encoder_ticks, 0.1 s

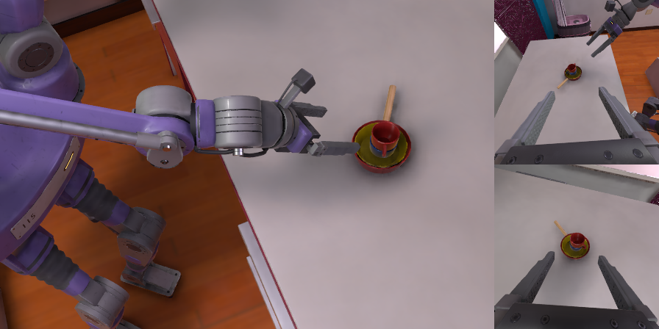R joints -27 26 113 26 44 136, 545 209 179, 40 60 -69, 83 -56 0, 80. L joints 60 10 99 57 95 79, 363 467 328, 59 -49 -64, -65 -76 -2, 80. Torso joints 276. Camera 733 -360 1062, -29 44 -85, 91 40 -10
1743,2339,3330,2345,2553,3599,80,2728,2160,3174,2695,3125,2945,80,276

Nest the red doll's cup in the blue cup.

done
